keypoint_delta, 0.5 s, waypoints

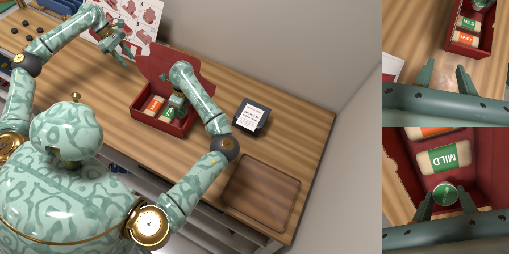R 3 918 685, 0 100 0, 43 0 90, 47. L -217 842 879, 55 79 -26, -39 -3 -92, 44. Base. Camera 1821, 4 83 55, 100 -5 0

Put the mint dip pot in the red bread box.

R501555500493500487506500514 L500500500 B500500500
